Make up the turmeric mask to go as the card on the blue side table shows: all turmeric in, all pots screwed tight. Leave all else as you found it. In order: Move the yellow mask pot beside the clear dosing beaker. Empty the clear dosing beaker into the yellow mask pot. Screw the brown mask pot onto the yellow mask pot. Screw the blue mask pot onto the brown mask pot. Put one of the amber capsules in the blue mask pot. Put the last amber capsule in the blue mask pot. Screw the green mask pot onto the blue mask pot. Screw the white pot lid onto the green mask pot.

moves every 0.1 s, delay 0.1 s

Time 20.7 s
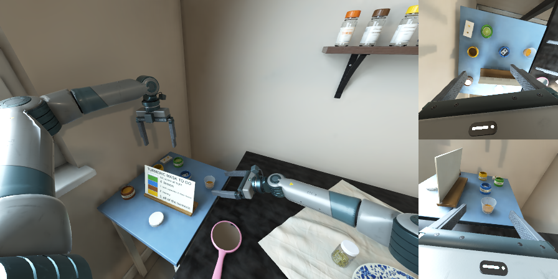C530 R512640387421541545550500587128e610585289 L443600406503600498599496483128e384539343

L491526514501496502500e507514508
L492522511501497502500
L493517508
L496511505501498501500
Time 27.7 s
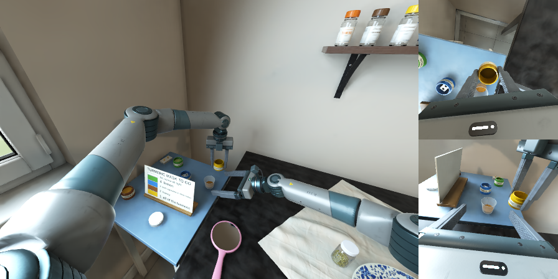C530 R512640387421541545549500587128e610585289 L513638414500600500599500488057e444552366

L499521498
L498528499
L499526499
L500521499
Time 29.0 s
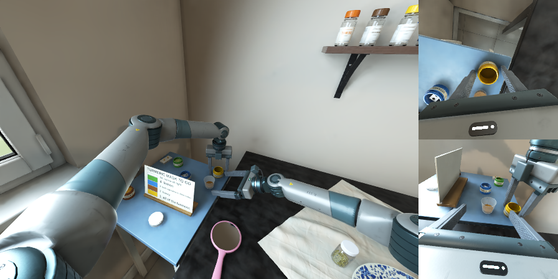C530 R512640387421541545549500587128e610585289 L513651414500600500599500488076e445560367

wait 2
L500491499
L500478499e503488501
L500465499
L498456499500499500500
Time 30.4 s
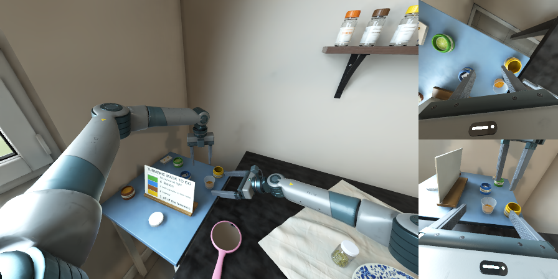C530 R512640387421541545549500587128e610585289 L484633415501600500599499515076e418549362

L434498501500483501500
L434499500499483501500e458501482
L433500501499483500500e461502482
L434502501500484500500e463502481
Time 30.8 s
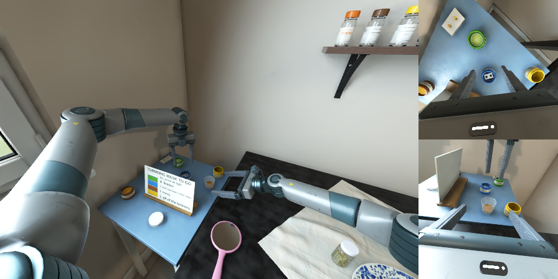C530 R512640387421541545549500587128e610585289 L463633416500600500595500533076e405550357

L439504501500485500500
L448505500500487501500
L462504499500490501500
L480502499
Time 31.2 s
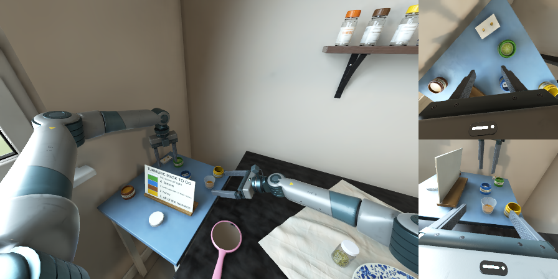C530 R512640387421541545549500587128e610585289 L441635417500600500586500550076e391551349

L493500499
hold
hold
hold
R500499499500500500460
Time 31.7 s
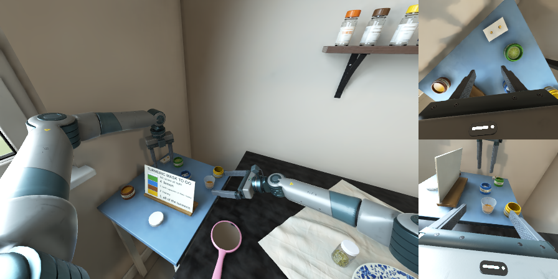C530 R512640387421541545549500587128e610585289 L439635417500600500586500552076e390551349

R500499499500500500460
R500499499500500500466
hold
hold
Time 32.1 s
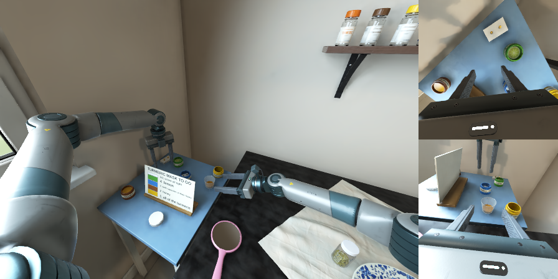C530 R512640387421541545549500587076e610585289 L439636417500600500586500552076e390551349

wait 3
R497500500
R491505504
R484509507
R480512509
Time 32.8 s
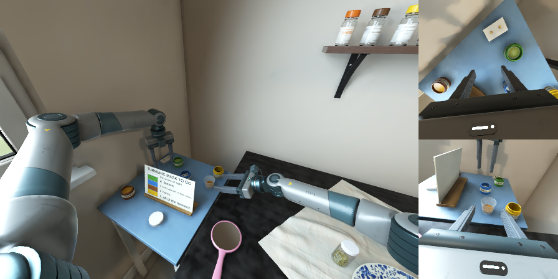C530 R511641388421541545550500587076e609585289 L439635417500600500586500552076e390551349

R480512510
R480511510
R481512509
R482511509
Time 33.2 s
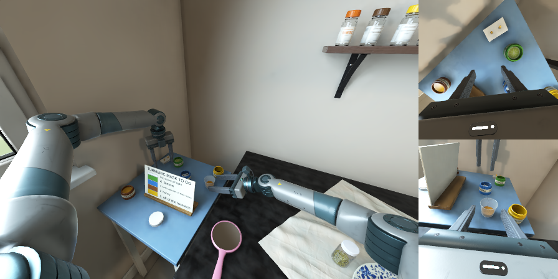C530 R504645392421541545549500587076e601590293 L439636417500600500586500552076e390551349

R486509507
hold
R497500500
hold
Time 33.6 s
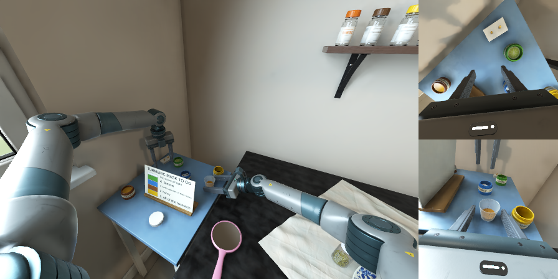C530 R499649395421541545549500587076e594594294 L439636417500600500586500552076e390551349

hold
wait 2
R501498498
R501497498
hold
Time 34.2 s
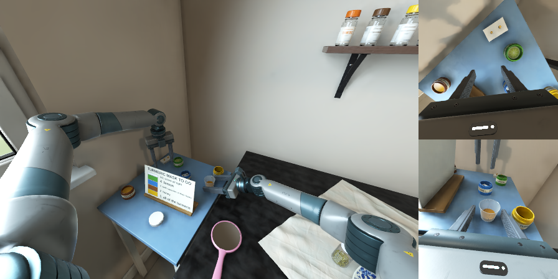C530 R499649394421541545549500587076e594593295 L439635417500600500586500552076e390551349

hold
hold
R500499498501500500497
R500499498501500500496
R500499498500500500497
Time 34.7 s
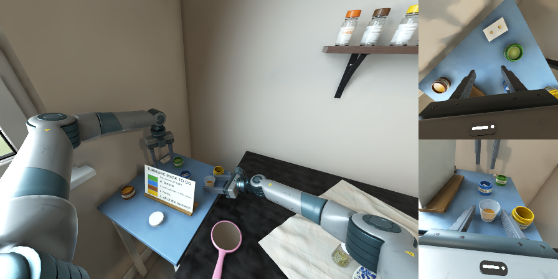C530 R499649394421541545549500587073e594593295 L439635417500600500586500552076e390551349

hold
R500498499500500500497
hold
R500498499500500500497
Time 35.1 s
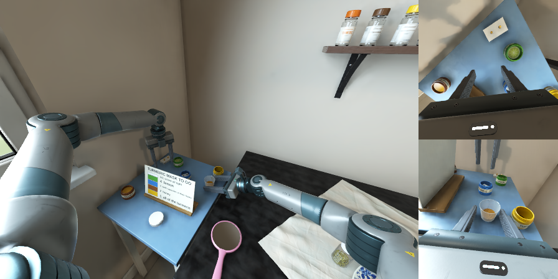C530 R499649394421541545549500587067e594593294 L439635417500600500586500552076e390551349

hold
R501499499500500500497
hold
R500499498501500500497
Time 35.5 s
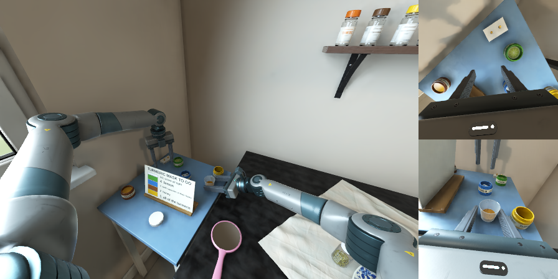C530 R499649394421541545549500587061e594593295 L439635417500600500586500552076e390551349

hold
R500498498500500500497
hold
R501498499500500500497
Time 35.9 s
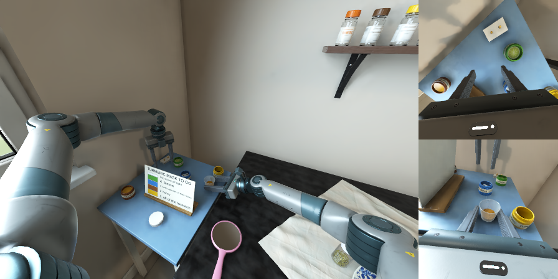C530 R499649394421541545549500587055e594593294 L439635417500600500586500552076e390551349

hold
R500499499500500500497
hold
hold
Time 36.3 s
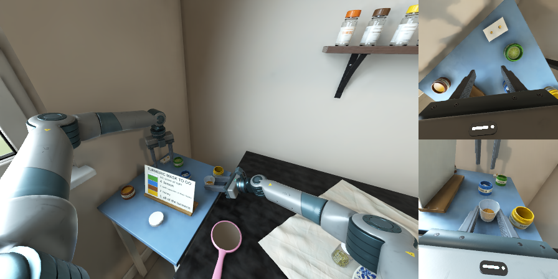C530 R499649394421541545549500587051e594593294 L439635417500600500586500552076e390551349

hold
R500488499
R500476499500501500500
R501466501500503500500
R502466504500506499500
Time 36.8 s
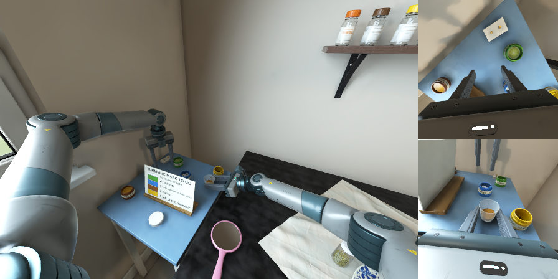C530 R499644395421541546550500586051e596588295 L439636417500600500586500552076e390551349

R502470511499511499500
R502477517499515499500
R503485521499518499500
R505490524500519500500
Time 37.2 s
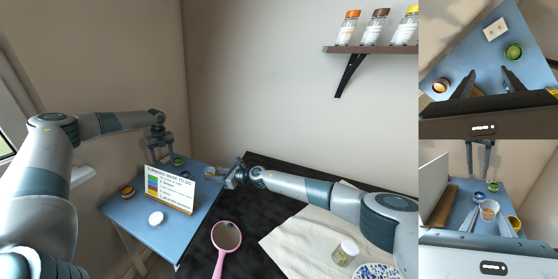C530 R499635399429543556562500579051e595573299 L439635417500600500586500552076e390551349

R505497523501519501500
R505502521502517501500
R503503513502512501500
hold
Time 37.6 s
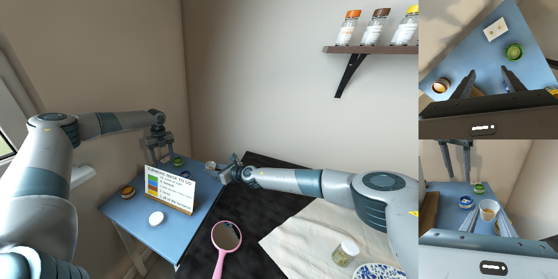C530 R501634407441542569576501565051e590566302 L439636417500600500586500552076e390551349

R502499501
R501499499
hold
hold
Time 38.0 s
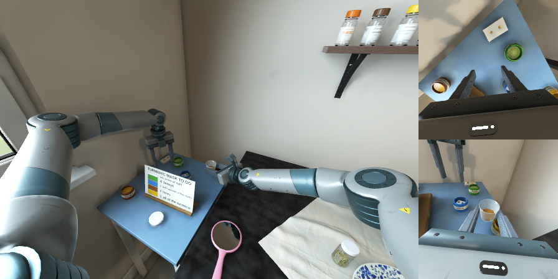C530 R501635409444541573579500561051e588565303 L439635417500600500586500552076e390551349

hold
R499499498492506511500
R497500497483512522500
R497501497477517529500
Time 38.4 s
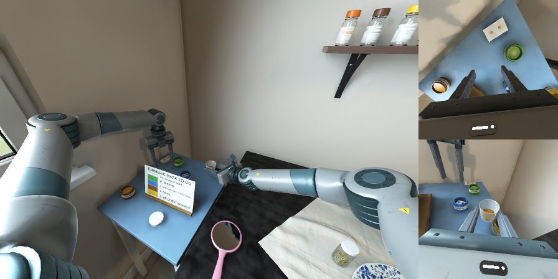C530 R501635409444541573580504559051e588566303 L439635417500600500586500552076e390551349

R497500499476518531500
R498500501476518531500
R499499502476517531500
R500497503477517530500
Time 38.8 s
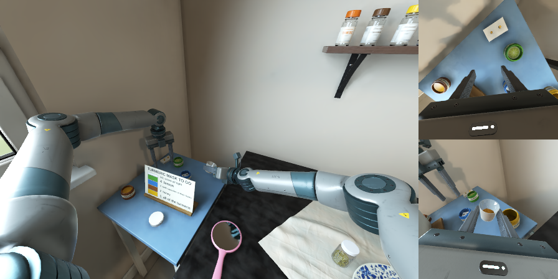C530 R500636409445541572581548534051e588570302 L439635417500600500586500552076e390551349

R501497503479516529500
R501497503481515526500
R502496504482514524500
R502496504483512522500
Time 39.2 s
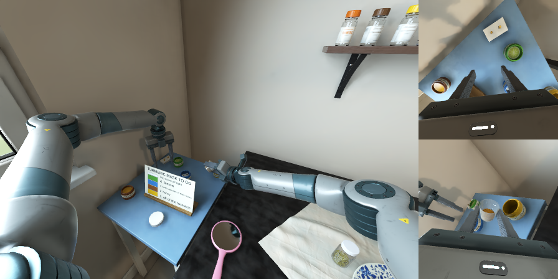C530 R500635410445541573561580502051e589573302 L439635417500600500586500552076e390551349

R503496503485511520500
R503497503486510518500
R504497503487509516500
R503497502489508514500
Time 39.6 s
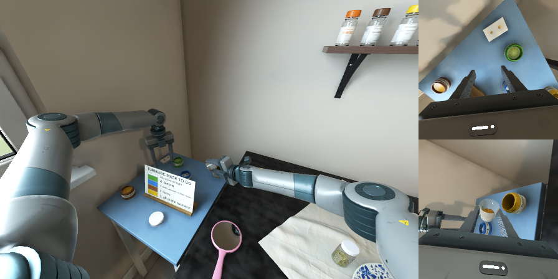C530 R501634412444541572534591475051e588574302 L439635417500600500586500552076e390551349

R503497501491507512500
R503498501492506511500
R503498501493506510500
R503498501494505509500
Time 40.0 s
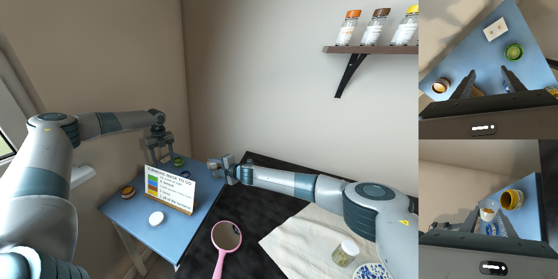C530 R502634413444541572519591463051e589575302 L439635417500600500586500552076e390551349

R503498501494505509500
R504498501494505509500
R503498501494505510500
R503498501494505510500
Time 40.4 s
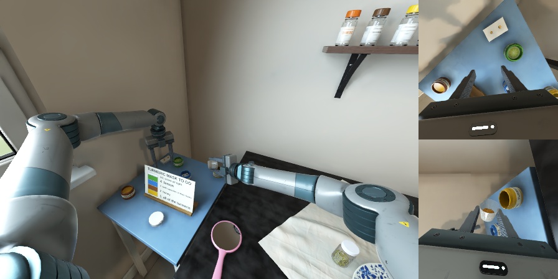C530 R503634414444540573506589455051e589576301 L439635417500600500586500552076e390551349

R503498500494505510500
R504498500494505510500
R504498500494505511500
R504497501494506512500
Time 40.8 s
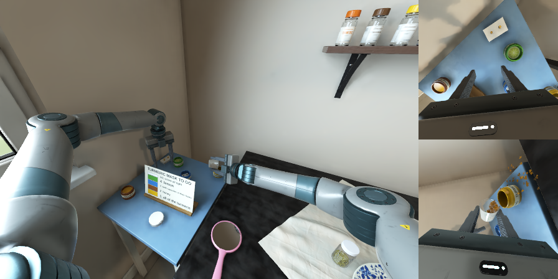C530 R504633415444539573492585448051e590578301 L439635417500600500586500552076e390551349

R505497501493506513500
R506497501491507515500
R506497501490507517500
R506497501489508518500
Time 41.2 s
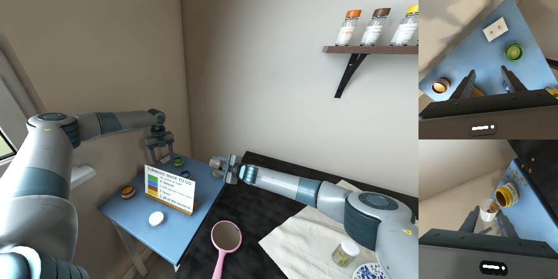C530 R506633416444537574475578442051e591581300 L439635417500600500586500552076e390551349

R507497501488509519500
R507497500487509521500
R507497499487509522500
R507498499487509523500
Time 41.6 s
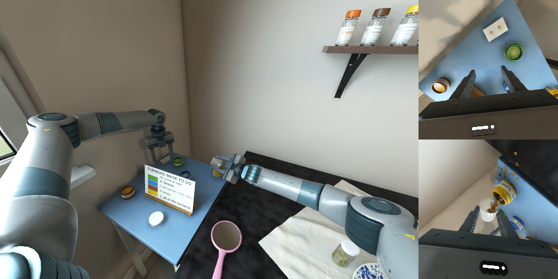C530 R508632417443534575452560436051e592583298 L439635417500600500586500552076e390551349

R507498499487509523500
R506498498486509523500
R506498498487508522500
R504498498491505515500
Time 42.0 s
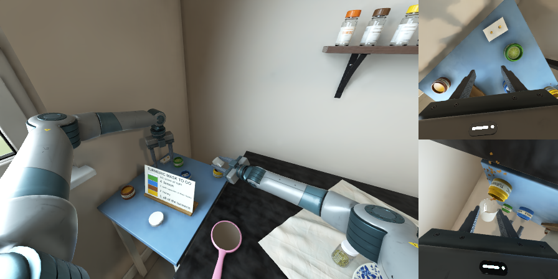C530 R510632417442530576431532435051e594588296 L439635417500600500586500552076e390551349

R502499498
R500498498499501502500
hold
hold
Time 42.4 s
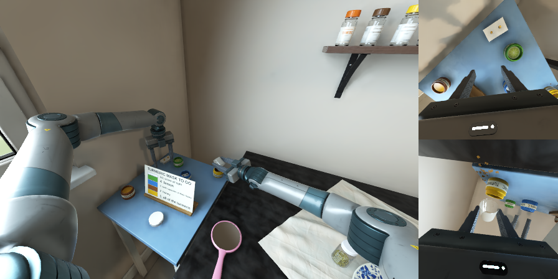C530 R511632417442529576425517436051e594589296 L439635417500600500586500552076e390551349

hold
hold
R495496497511493482500
R490493496522486464500
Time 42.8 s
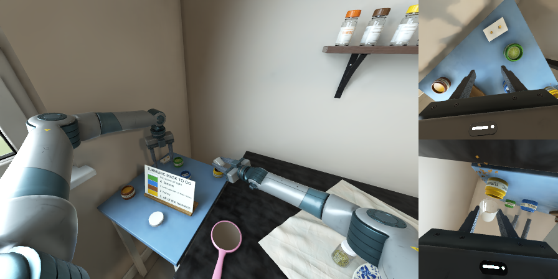C530 R511632417442529576425518436051e594590296 L439635417500600500586500552076e390551349

R485490494530480451500
R484492493532478448500
R484493491533477448500
R486496490533476449500
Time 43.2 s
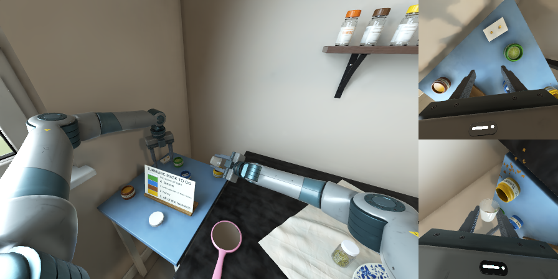C530 R505629415443537574477579443051e592578300 L439636417500600500586500552076e390551349

R487498488533475450500
R489499487534474452500
R492501486534472455500
R494503485533470458500
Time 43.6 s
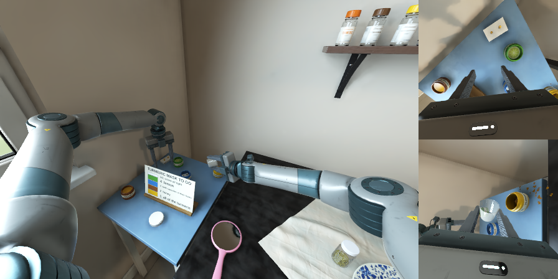C530 R501629411443541572543589484051e590569302 L439636417500600500586500552076e390551349

R496505485532468461500
R497506484532467463500
R498507482532466466500
R499507481533465468500
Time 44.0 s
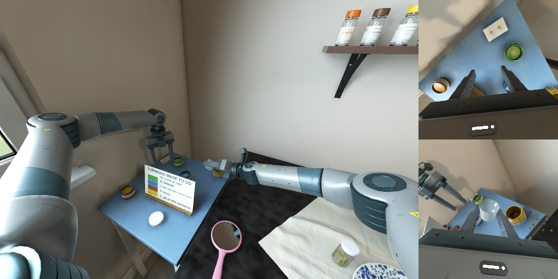C530 R500631406435542564574555539051e592568301 L439635417500600500586500552076e390551349

R499508479534464471500e509526493
R499510477534465475500
R499517475527471483500
R500523476518479491500
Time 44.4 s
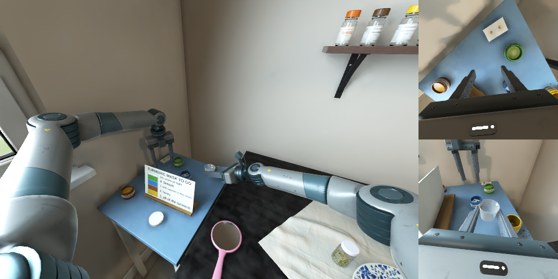C530 R499635400426542552562512578051e595574299 L439636417500600500586500552076e390551349

R499528483508488497500
R500529491503495499500
R500525497
R500519498
